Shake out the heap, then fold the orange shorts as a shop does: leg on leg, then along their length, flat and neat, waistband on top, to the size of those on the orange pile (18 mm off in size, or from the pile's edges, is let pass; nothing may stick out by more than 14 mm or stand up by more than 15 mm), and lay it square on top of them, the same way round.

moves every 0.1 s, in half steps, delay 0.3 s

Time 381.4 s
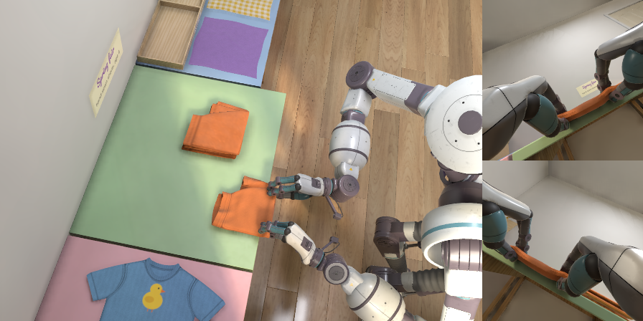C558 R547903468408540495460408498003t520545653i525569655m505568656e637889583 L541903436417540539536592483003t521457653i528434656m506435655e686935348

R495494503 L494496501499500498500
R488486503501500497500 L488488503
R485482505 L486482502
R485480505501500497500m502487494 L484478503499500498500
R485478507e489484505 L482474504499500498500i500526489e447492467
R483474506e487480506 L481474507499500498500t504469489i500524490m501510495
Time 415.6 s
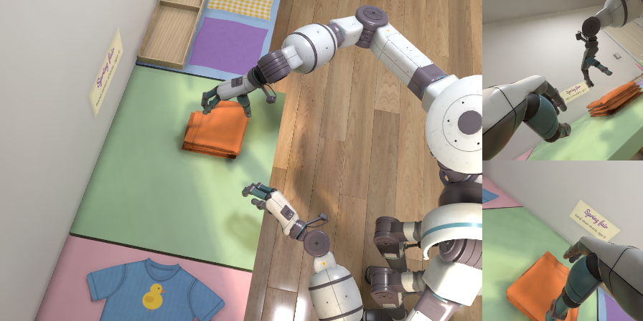C558 R506868526491600500400491502119t522486652i530630654m506630655e627835598 L529885455432553550543585468030t521467653i530417655m505416654e619907316

R518496511499500503500 L500496496501500502500t500501500i500499500m500499500
R519496513500498504500 L500498496t500504500i500496500m500496500
R522494514500498504500 L500498496t500501500i500499500m500499500
R525494515500498504500 L500496496501502502500t500504500i500496500m500496500
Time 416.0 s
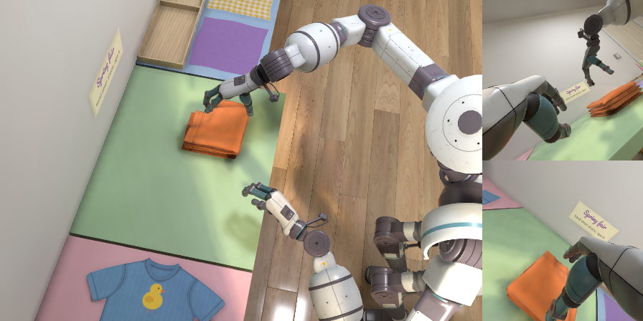C558 R509867527490599500401490502119t522486652i530630654m506630655e629835600 L529884454432553550542585468033t521469653i530415655m505415654e619907315

R525494517500498504500 L502496495t500501500i500499500m500499500
R525494517500498504500 L501496493t500504500i500496500m500496500
R526494519500498504500 L499496494503500501500t500501500i500499500m501500500
R528494518500498504500 L499496494t500504500i500496500m500497500
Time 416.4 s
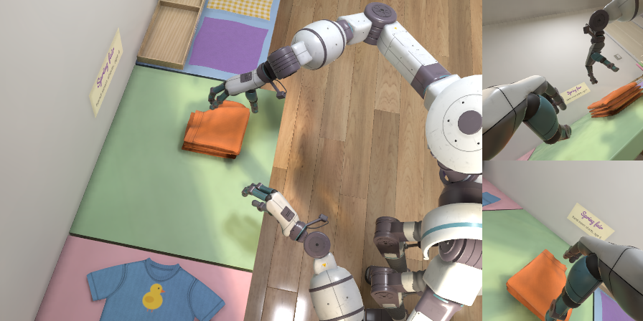C558 R513866530487599500401487501119t522486652i530630654m506630655e636835603 L529883454431552551541585469039t521471653i530413655m505412654e620907315

R529494520500498504500 L499496494501500502500t500501500i500499500m500499500
R531494519500498504500 L501494493501500502500t501504500i500496500m500496500
R531496519500496504500 L501496493501502502500t501501500i499500500m500499500
R532496521500496504500 L501496493t500504500i500497500m500496500
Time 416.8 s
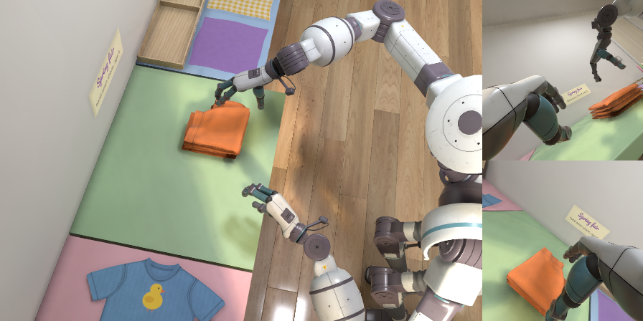C558 R518865534483599500401483499119t522486652i530630654m506630655e643835606 L529883452431551552541586470044t521474653i530409655m506410654e622907314

R532494521501498506500 L499496494501500502500t500501500i500499500m500499500
R532494522499498507500 L499494494t500504500i500496500m500496500
R532496522498498505500 L501496493503500501500t500501500i500499500m500499500
R534498522500496504500 L501494493502502504500t500504500i500496500m500497500
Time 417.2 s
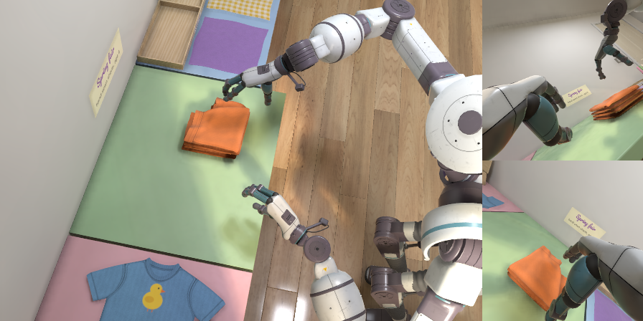C558 R524864538480598499402480497119t522486652i530630654m506630655e652834609 L529882451431550553539587469050t521477653i530407655m506406655e623906312

R533498520500496504500 L501496493t500501500i500499500m500499500
R534498522500498504500 L498494492501500502500t500504500i500496500m500496500
R532498522498498505500 L499494494503500501500t500501500i500499500m500499500
R532498521498498505500 L499496494t500504500i500496500m500497500
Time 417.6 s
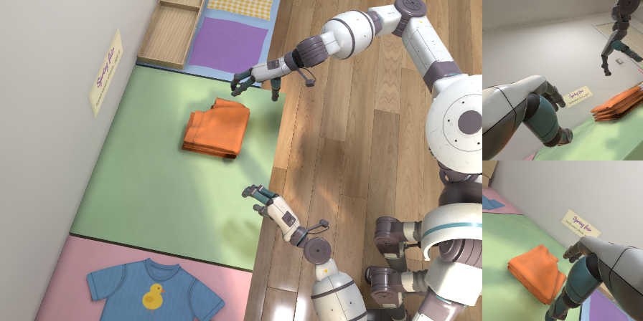C558 R530863541476597499403476496119t522486652i530630654m506630655e663833611 L529881450431549553539587470055t521479653i530404655m506404655e624906312

R532498521500496504500 L501496493501502502500t500501500i500499500m500499500
R532498521500498504500 L501496493t500505500i500496500m500496500
R532498521500498504500 L501496493501500502500t500501500i500499500m500499500
R531500519500498504500 L499496494501500502500t500504500i500496500m500496500
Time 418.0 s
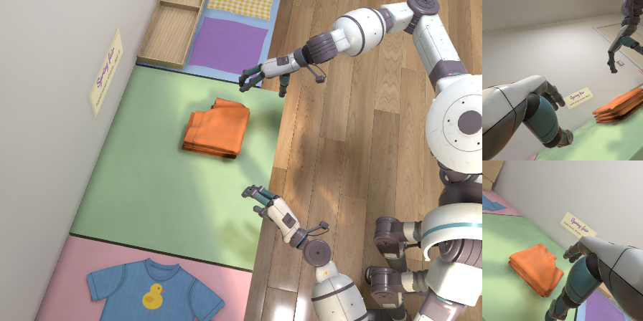C558 R537862546471596498404471494119t522486652i530630654m506630655e674831613 L529879448431547555537588471062t521483653i530401655m506401655e626906311

R529500520500496504500 L499496494t500501500i500499500m500499500
R526500519 L499496494501502502500t500505500i500496500m500496500
R525498517497498503500 L499496494t500502500i500499500m500499500e504496494
R525498517498498505500 L499496494503500501500t500505500i500496500m500496500e505498496
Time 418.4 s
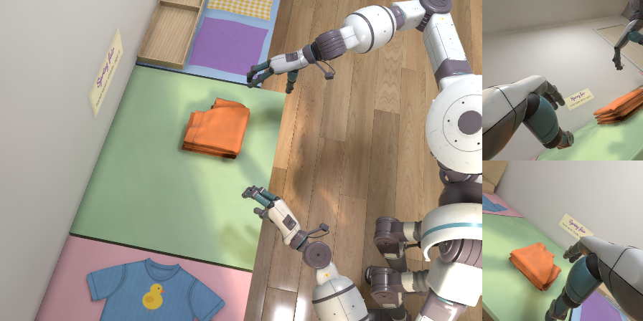C558 R543862550468595498405468492119t522486652i530630654m506630655e684829614 L529879447430546555536589471067t521485653i530398655m506398655e627905310

R525500517 L500496496t501501500i500499500m500499500
R522500514499498503500 L503496497501500502500t501504500i500496500m500495500
R519500513499498503500 L500496496t500502500i500498500m500498500
R517500512 Lt500505500i500495500m500495500
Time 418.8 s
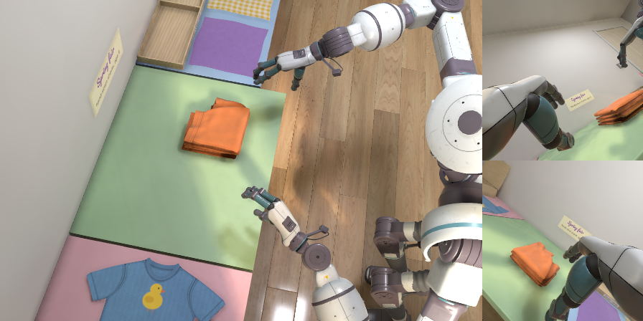C558 R548861553466594496407465491119t522486652i530630654m506630655e694826613 L529878446431545556535589471074t521489653i530395655m506395655e628905309

R516500510501498502500 L499498498t500507500i500493500m500493500
R510500507 Lt500510500i500490500m500490500
Lt500511500i500490500m500490500
L499500498t500511500i500490500m500490500
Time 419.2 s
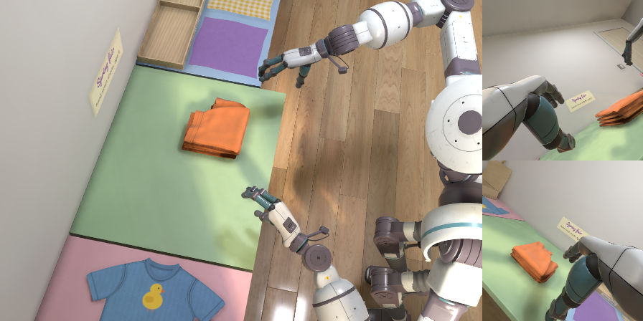C558 R553861557463593496408463490119t522486652i530630654m506630655e701824613 L529877445430544556534590472082t521493653i530391655m505391655e628904308

Lt500510499i500491499m500490500
R500500500 Lt500507499i500493499m500492500
hold
hold
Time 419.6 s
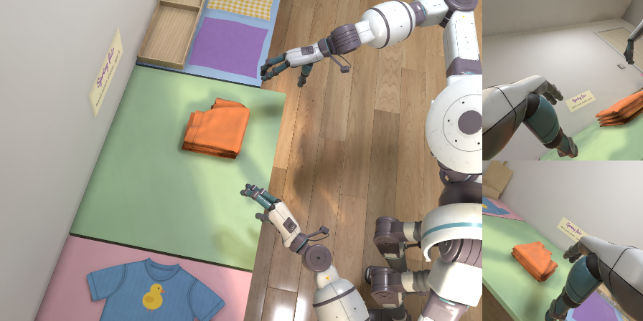C558 R554861557463593496408463489119t522486652i530630654m506630655e703823612 L529877444430544556534590472109t521507653i530377655m505378655e628904308

hold
Lt500501500
hold
hold
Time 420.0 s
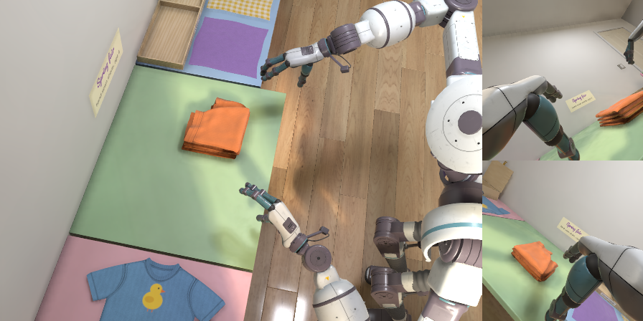C558 R554861557463593496408463489119t522486652i530630654m506630655e703823612 L529877444430544556534590472119t521513652i530371654m505370655e628904308

hold
hold
hold
hold
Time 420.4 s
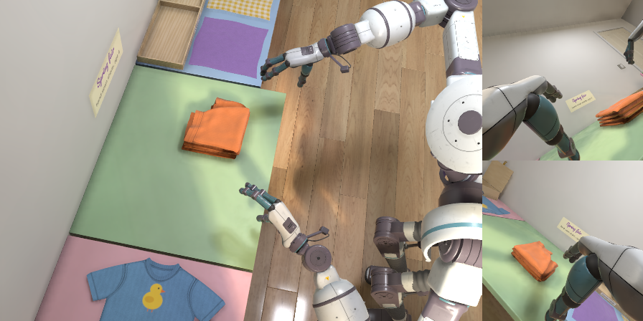C558 R554861557463593496408463489119t522486652i530630654m506630655e703823612 L529877444430544556534590472119t521514652i530371654m505370655e628904308

hold
hold
hold
hold
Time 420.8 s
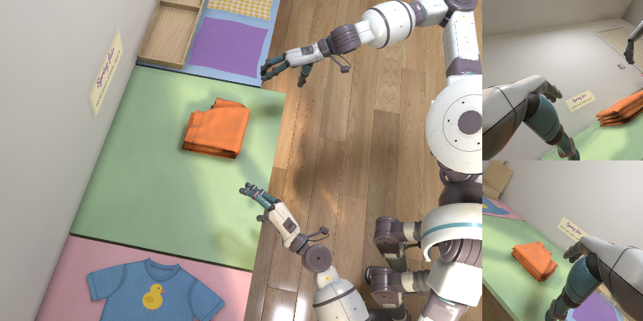C558 R554861557463593496408463489119t522486652i530630654m506630655e703823612 L529877444430544556534590472119t521514652i530371654m505370655e628904308

done
